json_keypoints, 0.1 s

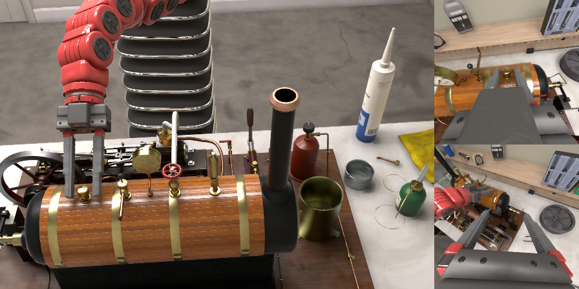R 749 -206 1315, 60 51 -62, 54 -83 -16, 80. L 879 31 1164, 85 7 -52, 8 -100 -1, 32. Camera 1370 286 1782, -69 -5 -72, -5 100 -3
{"right": {"points": [677.7, -267.0, 1390.4, 722.3, -164.9, 1323.4, 775.9, -247.7, 1307.4]}, "left": {"points": [776.5, 22.4, 1226.1, 880.9, 4.7, 1163.9, 876.9, 56.7, 1164.2]}}

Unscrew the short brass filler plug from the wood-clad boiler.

{"right": {"points": [677.5, -267.0, 1390.3, 722.2, -164.9, 1323.3, 775.8, -247.8, 1307.4]}, "left": {"points": [778.7, 56.6, 1231.1, 872.8, 5.9, 1170.7, 885.5, 56.5, 1170.5]}}
